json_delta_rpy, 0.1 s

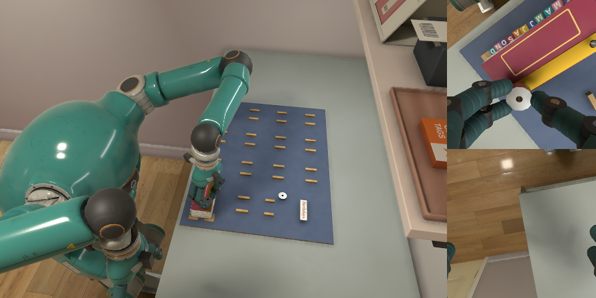R 371 -345 1073, 0 0 -100, 0 100 0, 126, tips 0 -75 146, 12 74 147, -12 74 147. L 390 17 899, 0 0 -100, 50 87 0, 16, tips 0 17 145, 12 -16 146, -12 -16 146. Base. Camera 615 -610 1754, -19 68 -70, 96 27 0

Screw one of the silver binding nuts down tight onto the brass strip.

{"left": {"position": {"x": 0.0, "y": 0.1, "z": -2.2}, "grip": 0.01}}
